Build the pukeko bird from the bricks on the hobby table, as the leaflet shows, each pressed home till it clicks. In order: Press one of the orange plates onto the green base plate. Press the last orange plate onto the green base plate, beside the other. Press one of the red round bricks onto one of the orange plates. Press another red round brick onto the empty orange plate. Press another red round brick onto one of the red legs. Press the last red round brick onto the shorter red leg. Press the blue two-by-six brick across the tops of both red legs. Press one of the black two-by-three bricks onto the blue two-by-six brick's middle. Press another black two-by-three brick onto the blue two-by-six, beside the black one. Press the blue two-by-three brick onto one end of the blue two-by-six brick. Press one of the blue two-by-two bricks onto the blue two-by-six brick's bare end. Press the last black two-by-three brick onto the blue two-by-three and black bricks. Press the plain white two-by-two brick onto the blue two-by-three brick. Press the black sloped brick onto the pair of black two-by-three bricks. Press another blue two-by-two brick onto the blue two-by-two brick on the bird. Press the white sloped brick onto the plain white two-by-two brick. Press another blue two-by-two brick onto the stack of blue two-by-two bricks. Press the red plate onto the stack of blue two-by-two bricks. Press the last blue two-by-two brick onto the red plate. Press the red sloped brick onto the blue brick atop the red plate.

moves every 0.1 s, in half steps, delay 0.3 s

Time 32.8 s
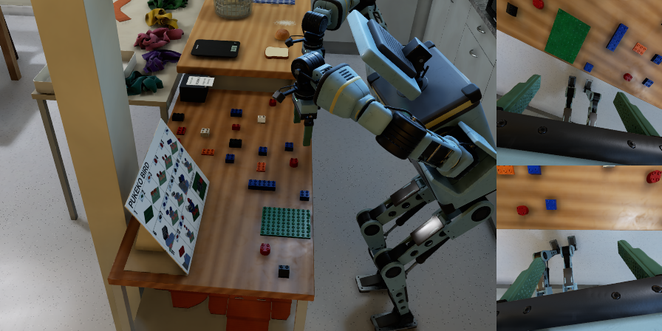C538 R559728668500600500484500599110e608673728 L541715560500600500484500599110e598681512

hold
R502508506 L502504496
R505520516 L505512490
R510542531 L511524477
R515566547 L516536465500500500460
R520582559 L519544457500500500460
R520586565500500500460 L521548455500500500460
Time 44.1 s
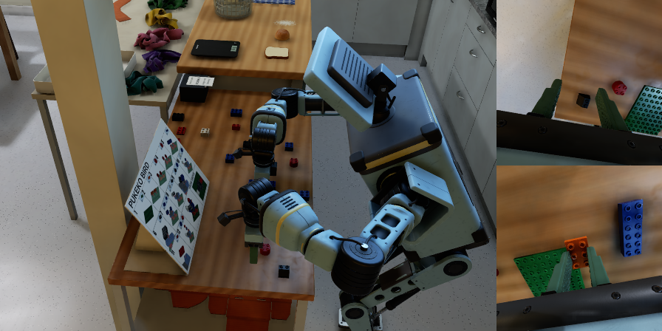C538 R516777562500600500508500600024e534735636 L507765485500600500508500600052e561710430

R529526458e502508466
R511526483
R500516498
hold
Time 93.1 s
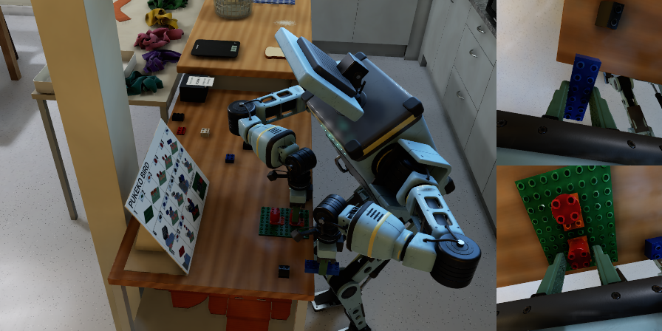C538 R541782544501600500508500600048e497731606 L555777484500600500509500600030e620720443

R491460513500498500500 L490494529
R472450536500492500500 L485490543
R452452561500484500500 L480488555
R439466580502478500500 L478488562
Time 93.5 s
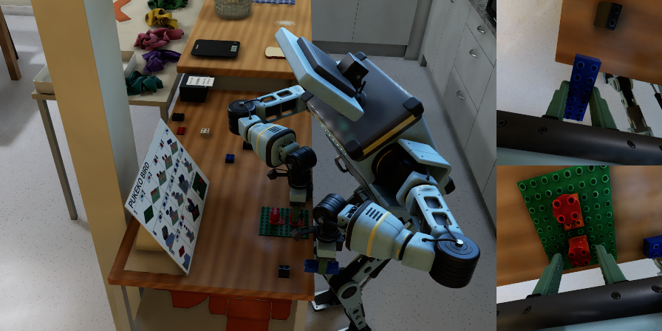C538 R541780544501600500508500600049e497730606 L554777485500600500509500600030e619719443

R434478588502476500500e469492604 L478488562
R434486588500474500500e475494612 L478488562e429468517
R434490590500472500519 L478488562e427466523
R432492591502474500500 L478490562e429472525
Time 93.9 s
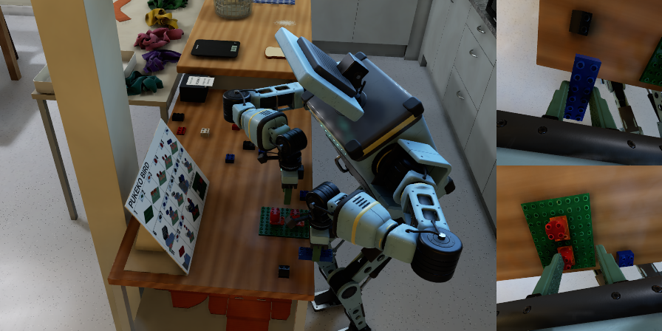C538 R530770558500600501495499600049e490726625 L550775498500600500509500600030e603713444

R432494591502474500500 L478492562e428476531
R434496590502474500500 L476490562e430476533
R432498591502472500500 L478490562e432478536
R432496591502472500500 L478494562e434478540
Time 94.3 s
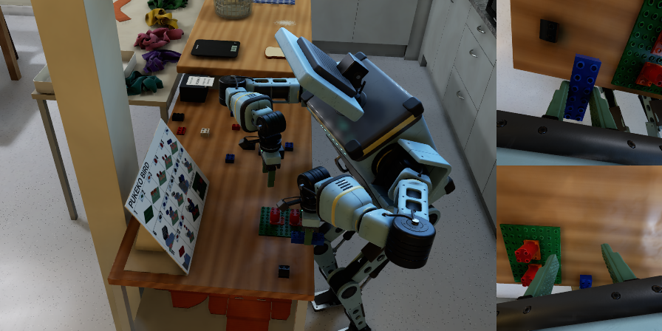C538 R518768575500600500478500598068e488726644 L546772509500600500509500600030e591708448

R432498591502474500500 L478494562
R434500590500474500500 L478494562
R434500588500474500500 L478498562
R434502590502472500500 L478500562
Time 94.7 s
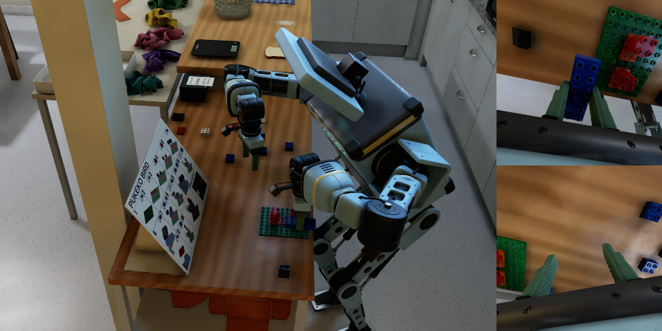C538 R501767597500600501457500590068e493727674 L540771524500600500509500600030e573702458

R432502591502472500500 L480508555
R432502591500474500500 L483520547
R432504591500474500500e542496555 L488526531
R434506592502472500500e537494546 L495522512500500500500
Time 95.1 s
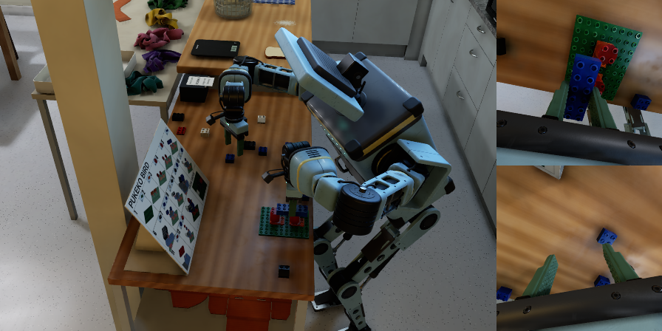C538 R489767613501600500442500581068e500729687 L536770536500600500509500600030e563700466

R434506590502472502500e533496538 L500516502e494502504
R434506588500472502500
R432506591500472500500
R434510590500474500500
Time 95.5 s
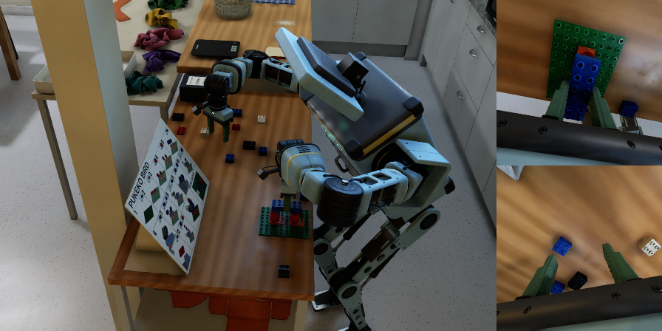C538 R472768636501600501425500567068e510728701 L533775543501600500509500600030e556702472

R434510588500474500500
R434510588502472500500
R434512590502472500500
R434514588500472500500
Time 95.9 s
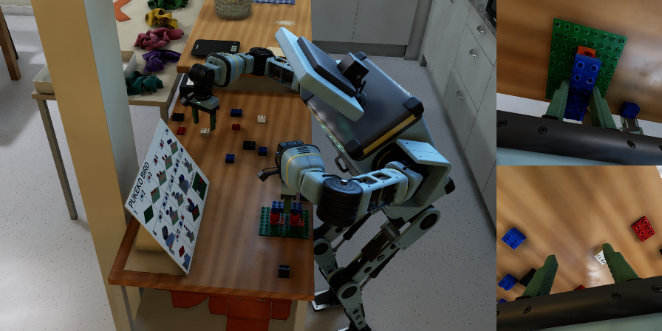C538 R458770655500600500414501551068e514729705 L533775543501600500509500600030e556702472

R434516588500472502500e485496487
R433520586502472502500
R437524580502476502500
R444534570500480500500
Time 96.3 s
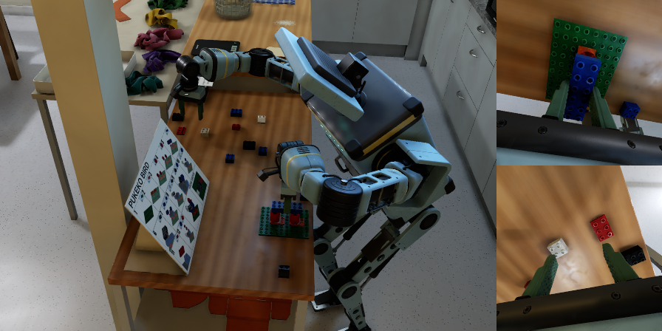C538 R445772672501600500406501534068e513729704 L533775543501600500509500600030e556702472

R459536551500486500500
R479534523
R492524505502498502500
hold
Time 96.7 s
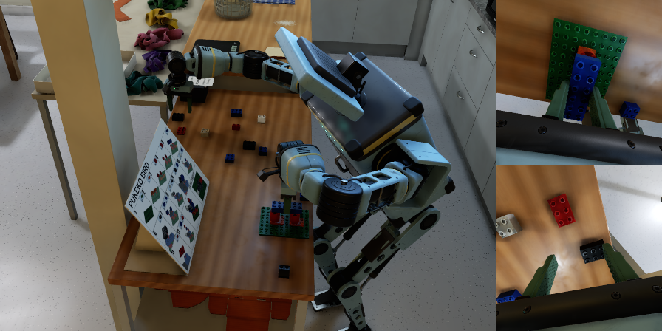C538 R432777690500600500402500518068e508730699 L533775543501600500509500600030e556702472

hold
hold
hold
R498518504500492500500 L498504502
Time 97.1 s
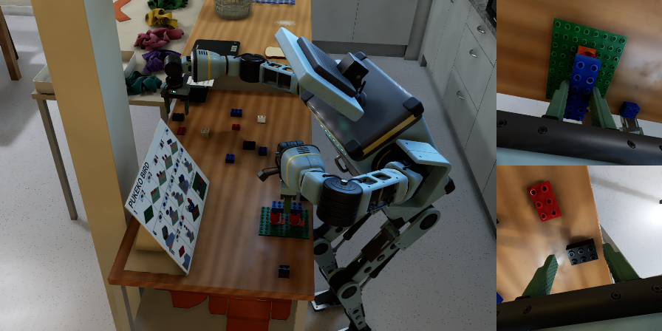C538 R429783693500600500401500515068e506731696 L533775543501600500509500600030e556702472

R497534508500488500500 L496506504
R498536506500490500500 L494508504
R498526500500496500460 L494508502
R500514498500500500460 L496506500
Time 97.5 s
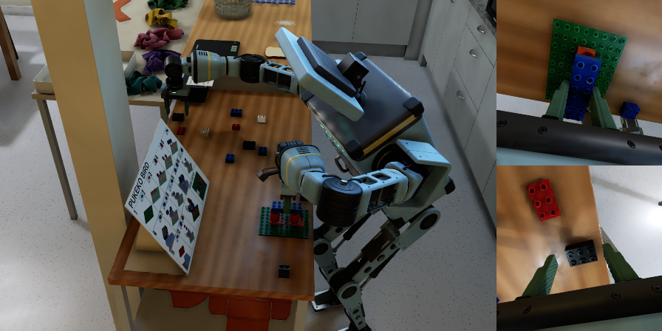C538 R429785694500600500401500511068e506732696 L533776543501600500509500600030e556702472

R500504498500500500460 L498504498
R500500502500500500460 L498504500
R500500502500500500490 L500506500
R500500500500500500490
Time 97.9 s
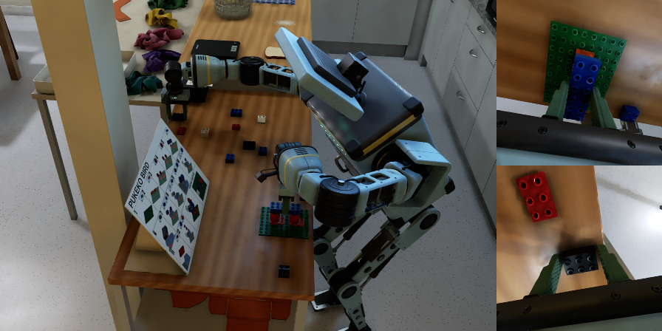C538 R429790694500600500400500508048e506734695 L532777544501600500509500600030e555703473

R500500498500500500490
hold
hold
hold
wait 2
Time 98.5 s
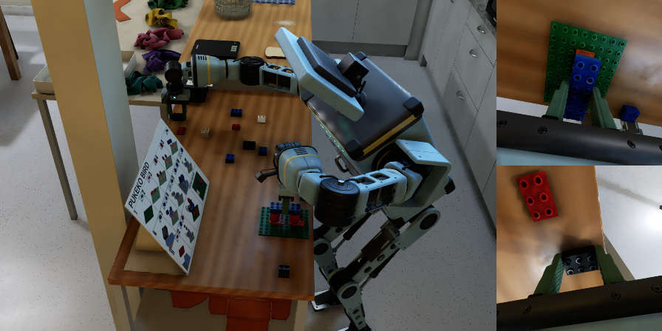C538 R429790694500600500400500508046e506734696 L532777544501600500509500600030e555703473

L500502500
L502502498
L504504498
hold
L502506500
L500506500
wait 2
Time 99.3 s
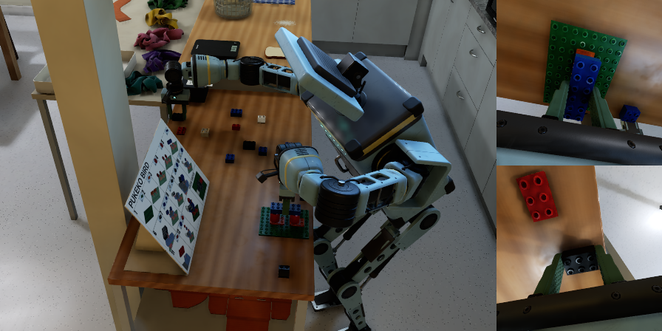C538 R429790694500600500400500508046e506734696 L532777544500600500509500600030e555703472

L500518500
L500530500
L500532500
R498502500
L500516500
L500504500
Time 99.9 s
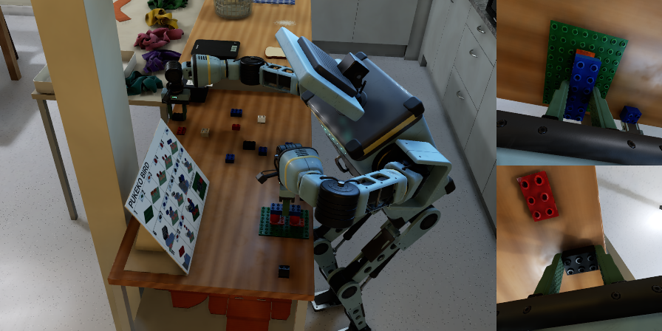C538 R429789694500600500400500508046e506734695 L532778544500600500509500600030e555704473

L500502500
L500500500
hold
hold
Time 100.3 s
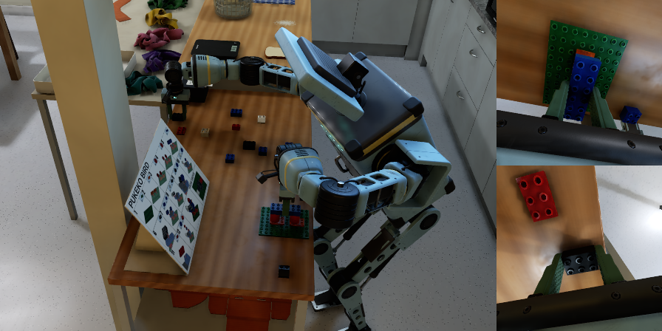C538 R429790694500600500400500508046e506734696 L532778544500600500509500600030e555704473

L500500500500500498519
hold
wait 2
R500492500 L500496500
R500476500 L500486500
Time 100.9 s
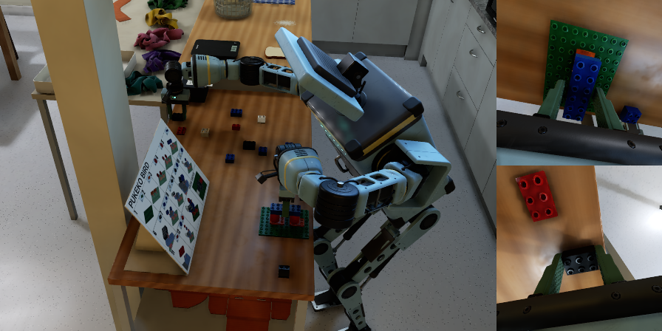C538 R429790694500600500400500508046e506734695 L532778544501600500509500600049e554704473

R509460485 L502470496
R528446462 L505454490500498500500e521470491
R544444441e530478536 L510452473500496500500
R553452426498500500500 L517464453500496500500
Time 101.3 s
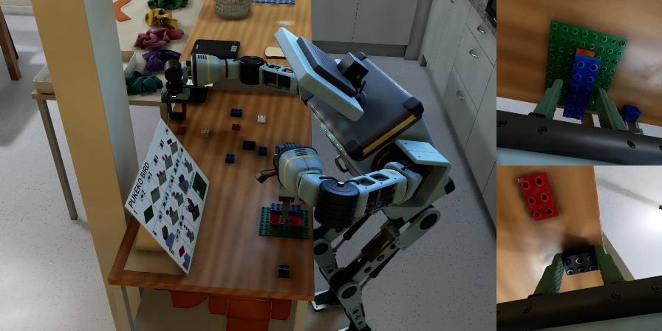C538 R429788694500600500400500508046e506733696 L532777544501600500509500600049e555704473

R559464416 L522482438500496500503
R562470412 L524494432500494500500
R564476412498502498500 L526500434500494500500
R564478412 L524504434498494500500e565510454
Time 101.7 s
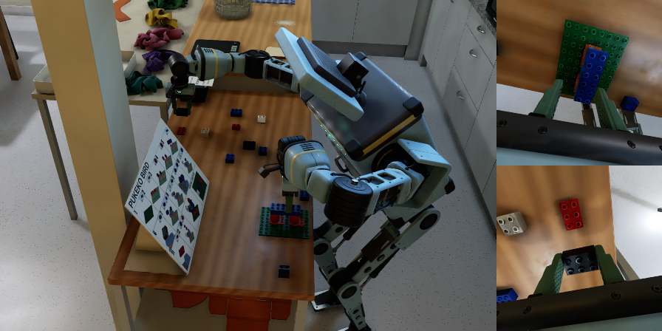C538 R437777683499600500400499508046e511730702 L534768538501600500507500600049e562699468

R564482412496500498500 L524508434498494500500
R562482412e498494498 L524510434500494500500
R564484410e491492493 L524510432500494500500
R564486410498500500500 L524512432500496500500
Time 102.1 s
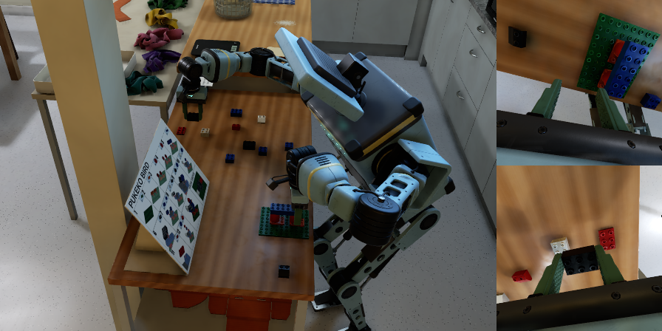C538 R452770662499600500400499509046e514729705 L540768522500600500502500600052e579702454

R564488412 L524512434500496500500
R564488410 L524514436500494500500
R562490410498500498500 L522514436498494500500
R562490410e465496460 L522516434498494500500
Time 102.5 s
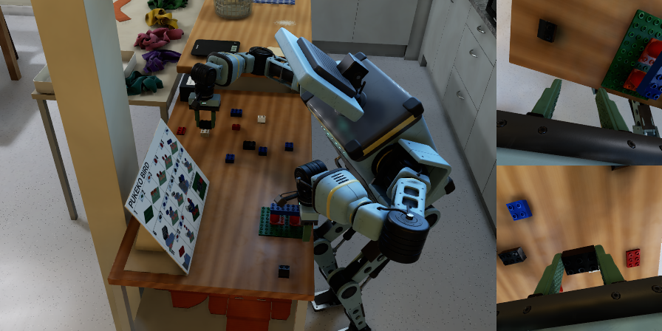C538 R466767643499600498400499509046e512728703 L545770507500600501498499600052e596709447

R564490412498500500500e463492452 L524516434500494500500
R564490412498500500500e463492450 L524516434500494500500
R564492412 L522516438500494500500
R562492410498500498500 L520516443500494500500
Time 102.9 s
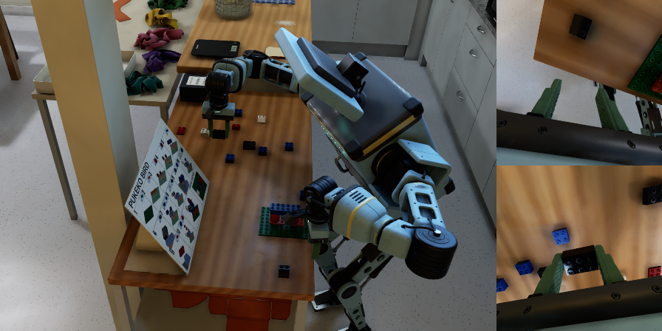C538 R478765626500600498400500509046e506728697 L550773495500600500494500600052e607714444

R562494412498500500500 L515514455
R564494412496500500500 L510508469498496500500
R564496412e468490408 L505504484
R564496412e472486402
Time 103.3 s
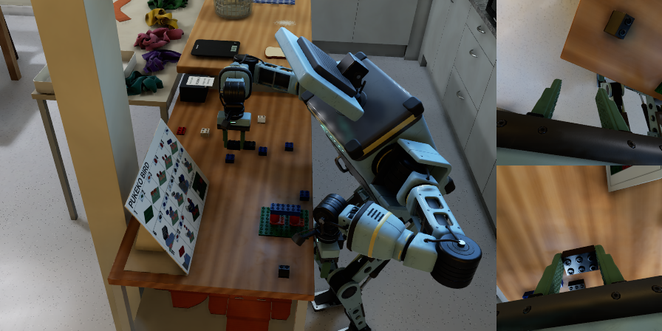C538 R494763605500600497400500509046e495726679 L555777480500600501490499599052e624721443

R564498410e477484395
R564498410498500500500 L502500500
R564498412
R564500412
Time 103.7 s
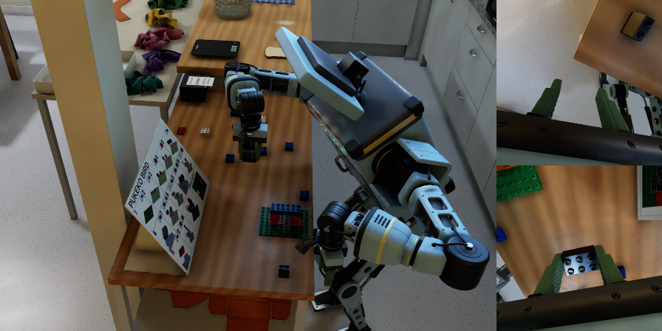C538 R506762588499600496400500509046e490725664 L556778477500600500488500599052e625722443

R564502412498500500500
R564504412496500500500
R563510416
R555516424e524494412
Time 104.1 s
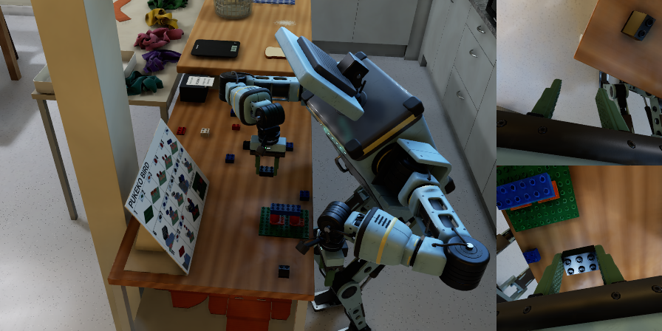C538 R521762567499600496400500509046e489722634 L557778477500600500488500599052e626722443

R540520443
R518524473
R506520494
R500512502
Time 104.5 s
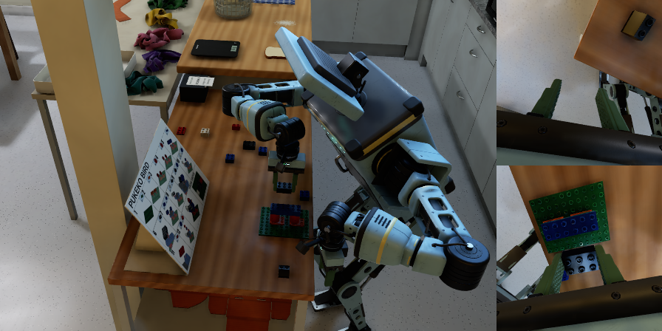C538 R534765550499600495400500509046e493722615 L557778477500600500488500599052e625722443

hold
hold
hold
R500508498508500497500
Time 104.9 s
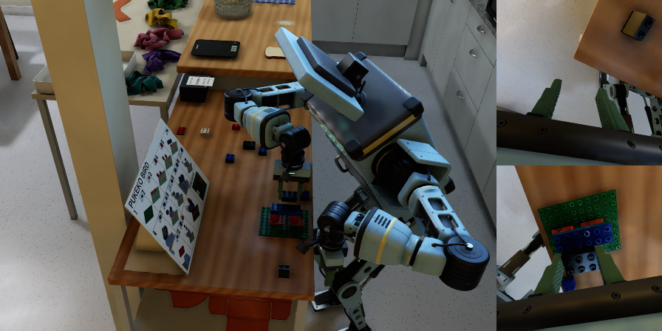C538 R535768548499600494400500509046e494723614 L557778478500600500488500599052e626722443

R500514494514500495500
R500512494510500497500
R500504498504500500500
R500504500
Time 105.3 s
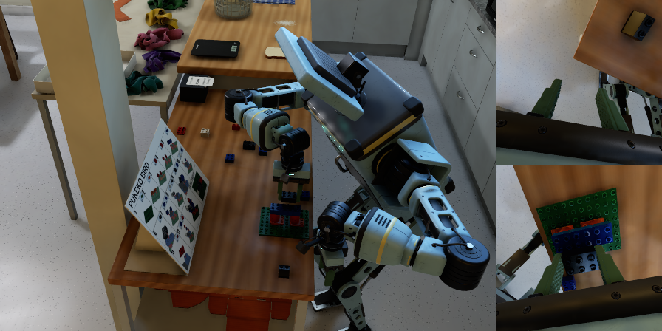C538 R535769547501600499400501509046e494724612 L557778477500600500488500599052e626722443

R498506498
R498506496
R500504496
R502504498
